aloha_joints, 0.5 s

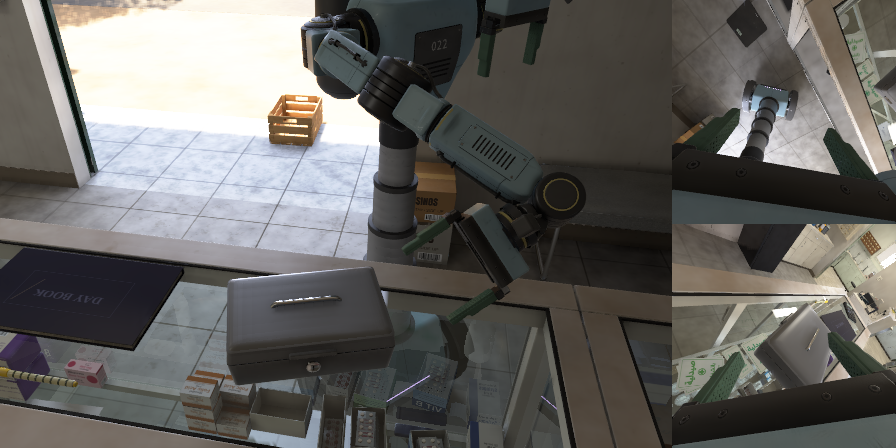R joints 95 18 -126 45 -110 108 69, 566 -418 1150, -22 -85 -47, -63 -24 74, 110. L joints 122 2 -86 83 -59 98 -96, 351 -67 1344, 0 0 -100, 0 -100 0, 110. Torso joints 424. Camera 977 -870 1660, -68 47 -57, 57 82 0
[2.123, 0.038, -1.504, 1.442, -1.029, 1.714, -1.677, 1.00, 1.663, 0.307, -2.206, 0.778, -1.923, 1.888, 1.197, 1.00, 0.424]

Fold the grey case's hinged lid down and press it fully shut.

done
